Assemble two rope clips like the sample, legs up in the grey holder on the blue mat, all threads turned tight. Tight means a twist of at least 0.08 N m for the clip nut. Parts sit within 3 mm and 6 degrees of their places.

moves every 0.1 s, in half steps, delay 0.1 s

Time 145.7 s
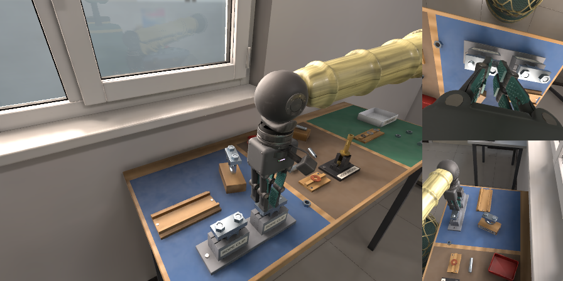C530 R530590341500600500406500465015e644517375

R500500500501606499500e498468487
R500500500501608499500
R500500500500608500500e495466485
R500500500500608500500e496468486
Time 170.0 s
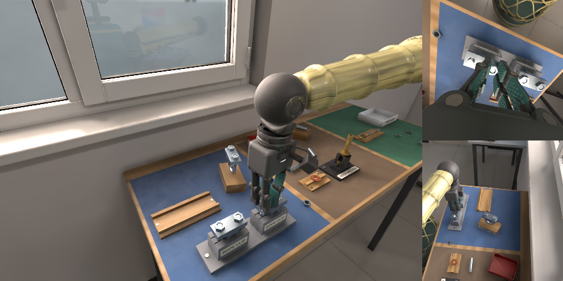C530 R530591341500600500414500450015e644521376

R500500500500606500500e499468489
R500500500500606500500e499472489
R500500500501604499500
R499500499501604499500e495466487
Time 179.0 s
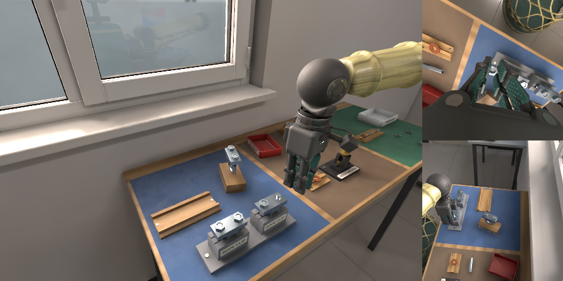C530 R550586350500600500432500427015e668517367

R474496481499436501500e469506513
R482500487500464500500e478504510
R491502492500484500500
R496500496500494500500
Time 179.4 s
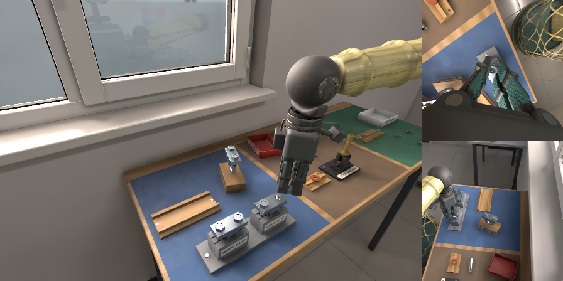C530 R544585346500600500475500403015e661518370

hold
hold
R500500500
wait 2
R500500500
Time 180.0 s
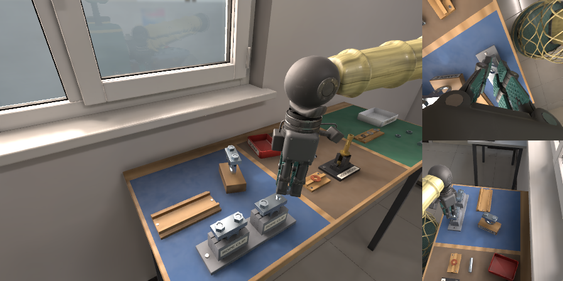C530 R543585345500600500477500403015e660518371

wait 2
R496502502500492500500
R492504503500480500500
R485508505500470500500
R482512505500466500500
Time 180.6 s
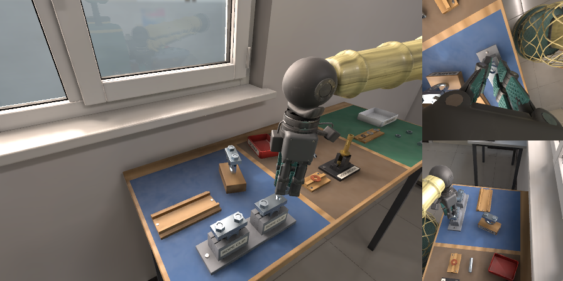C530 R542586346500600500487500401015e660518371

R486514504500472500500e488518510
R493514502500484500500
R497512500
R499508499500506500500
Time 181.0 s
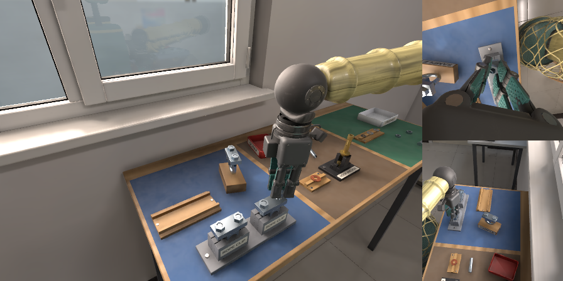C530 R540589347501600500504500400015e657521373

R499502499500542500500
R500502500500584500500e503482494
R500502500500604500500
R499502499500606500500e501474490
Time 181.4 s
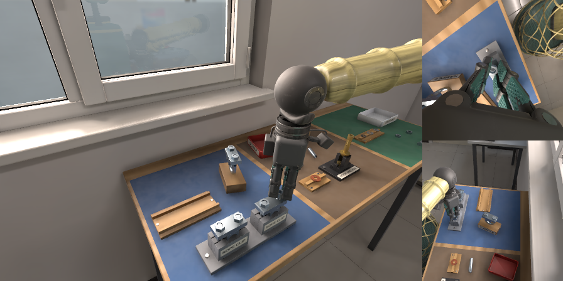C530 R540589347500600500464500407015e657519372

R499500499501580499500
R499498499501536499500
R500496500500508500500
hold
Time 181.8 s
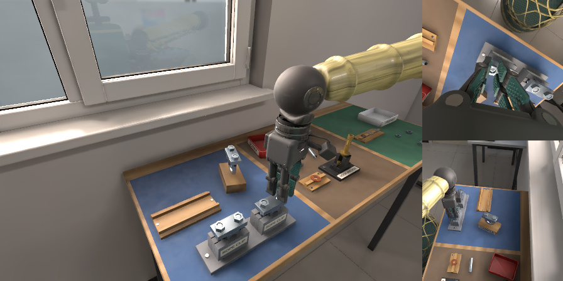C530 R540589346501600500426500432015e656514371

hold
R499498499
hold
hold
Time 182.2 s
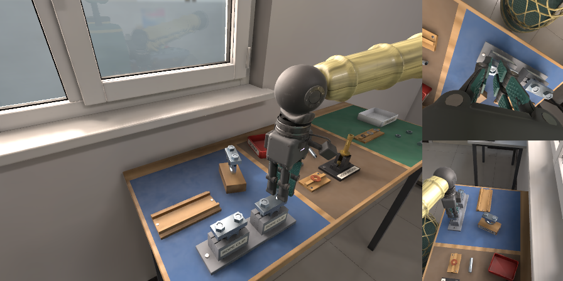C530 R540589347500600500426500432015e657514371

hold
hold
R499498499
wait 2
R500498500500508500500
R500500500500544500500e500492497
R500502500500584500500
R500502500501602499500e499472489
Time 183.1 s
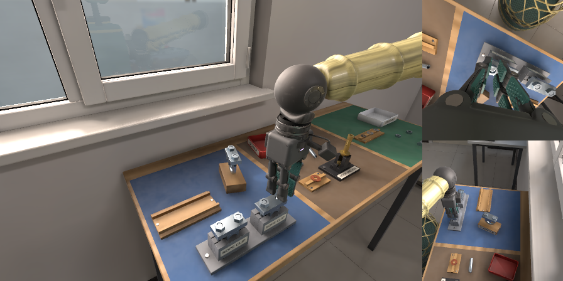C530 R540589346500600499418500443015e656513370

R499500499501606499500
R499500499501608499500e496468486
R500500500501608499500
R500500500501606499500e496468486
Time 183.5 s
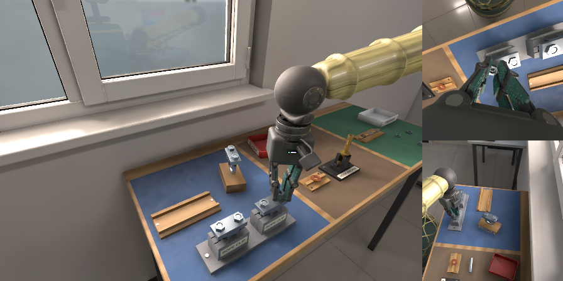C530 R540589346500600500401500517015e656507367

R500500500501606499500
R500500500500606500500e495464482
R499500499501606499500e495462482
R499500499501606499500
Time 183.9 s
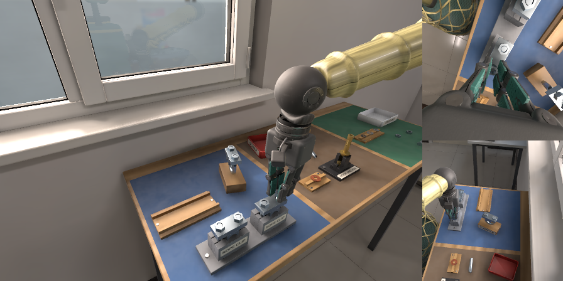C530 R540589347500600500443500582015e655499364

R499502501501606499500e489458476
R500502500501608499500e489460476
R500502500501608499500
R500502500501610499500e483452471
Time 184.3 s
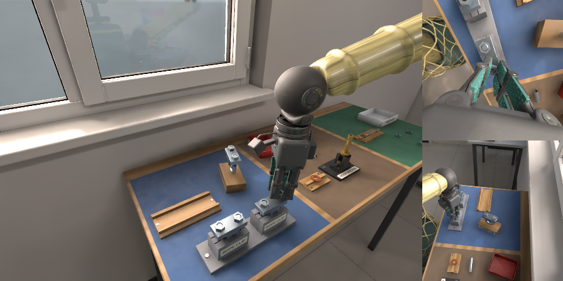C530 R540589347500600500518500598015e652490359

R499500499501612499500
R499502501501612499500e477448466
R499502501501612499500
R500502500501616499500e471444458
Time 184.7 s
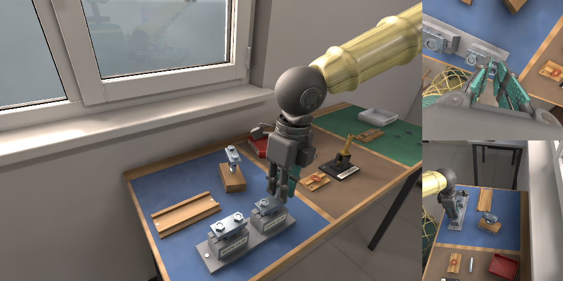C530 R540589347500600500585500553015e648479352

R500502500501618499500
R500502500501616499500e462440447
R500500500501588499500
R500500500501540499500
